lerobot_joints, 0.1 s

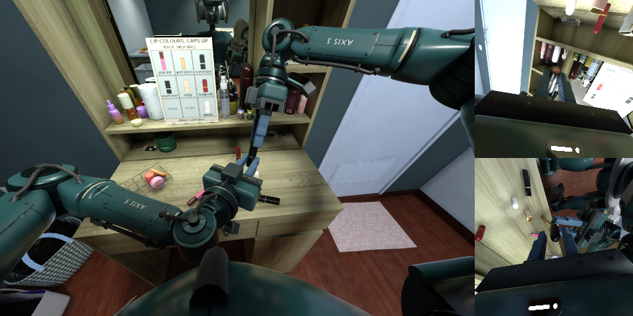R joints 114 31 -103 85 -42 94 147, 421 -92 990, -39 25 -89, -92 1 40, 30. L joints 75 20 -98 135 -14 -83 90, 396 -76 948, 83 -55 -9, 55 84 -2, 18. Torso joints 275. Base. Head -7 41. Camera 113 -10 1211, 75 -9 -66, -12 -99 0
{"right_j1.pos": 114.2, "right_j2.pos": 30.8, "right_j3.pos": -103.0, "right_j4.pos": 85.4, "right_j5.pos": -42.1, "right_j6.pos": 93.5, "right_j7.pos": 147.1, "right_grip.pos": 28, "left_j1.pos": 74.7, "left_j2.pos": 19.9, "left_j3.pos": -98.2, "left_j4.pos": 134.9, "left_j5.pos": -14.4, "left_j6.pos": -82.8, "left_j7.pos": 89.7, "left_grip.pos": 17, "t1.pos": 275.2, "forward.pos": 0.0, "left.pos": 0.0, "turn_left.pos": 0.0, "pan.pos": -6.8, "tilt.pos": 41.3}

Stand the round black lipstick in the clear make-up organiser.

{"right_j1.pos": 114.6, "right_j2.pos": 29.7, "right_j3.pos": -103.4, "right_j4.pos": 84.7, "right_j5.pos": -42.6, "right_j6.pos": 94.9, "right_j7.pos": 147.2, "right_grip.pos": 0, "left_j1.pos": 74.7, "left_j2.pos": 19.9, "left_j3.pos": -98.2, "left_j4.pos": 134.9, "left_j5.pos": -14.3, "left_j6.pos": -82.7, "left_j7.pos": 89.7, "left_grip.pos": 0, "t1.pos": 275.2, "forward.pos": -0.2, "left.pos": -0.2, "turn_left.pos": 0.0, "pan.pos": -6.8, "tilt.pos": 41.3}
